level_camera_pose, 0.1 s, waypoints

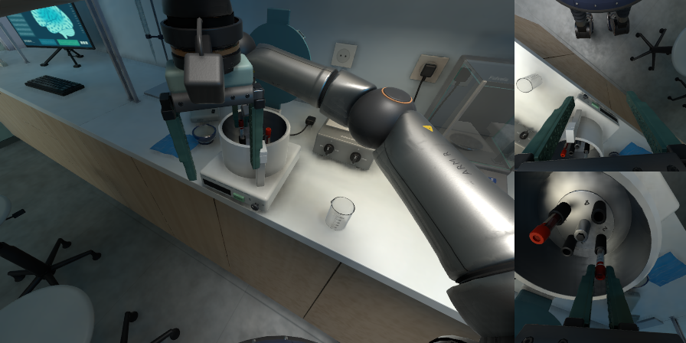R -48 337 544, -6 93 37, -99 0 -14, 15. L -48 208 223, 0 100 0, -97 0 -26, 80. Camera 514, 0 70 71, 100 0 0
R488584386494593537401500486015 L488552306500600500403500474080

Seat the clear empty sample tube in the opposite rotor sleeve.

R488585386494593537401500485013
